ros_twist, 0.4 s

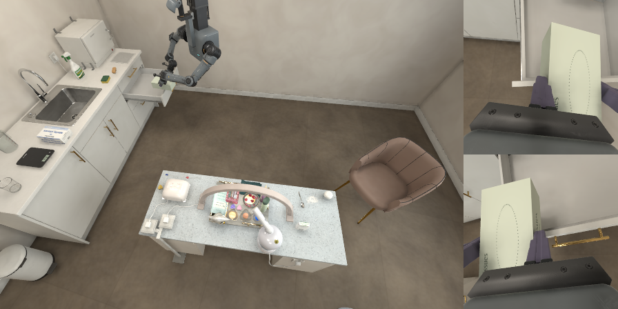R 323 -344 839, 45 -34 -83, -74 -66 -13, 0. L 433 -261 839, 19 -53 -83, -84 -52 14, 0. Base. Camera 1037 1737 2246, -36 -45 -82, -78 63 0

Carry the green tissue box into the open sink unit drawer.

right_twist: {linear: {x: 0.000, y: 0.000, z: 0.000}, angular: {x: 0.00, y: 0.00, z: 0.00}}
right_gripper: {position: 0.000}
left_twist: {linear: {x: 0.000, y: 0.000, z: 0.000}, angular: {x: 0.00, y: 0.00, z: 0.00}}
left_gripper: {position: 0.000}
cmd_vel: {linear: {x: 0.162, y: -0.180}, angular: {z: -0.047}}
